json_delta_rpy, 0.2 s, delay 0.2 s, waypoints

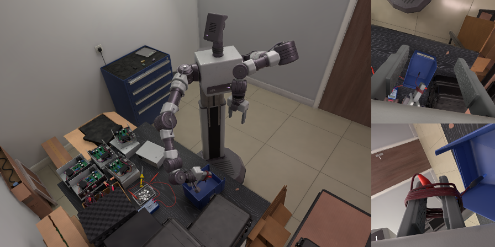R 561 -190 933, -23 83 -52, 14 -50 -86, 21. L 378 18 1159, -1 0 -100, 80 60 0, 75. Camera 1339 -362 2102, -73 7 -68, 18 98 -9

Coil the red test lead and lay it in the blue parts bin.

{"right": {"position": {"x": 0.9, "y": 0.1, "z": -53.9}, "rotation": {"roll": -5.7, "pitch": -1.7, "yaw": 0.6}, "grip": 0.21}, "left": {"position": {"x": 6.4, "y": 3.7, "z": -74.3}, "rotation": {"roll": -2.1, "pitch": -1.9, "yaw": 0.1}}}
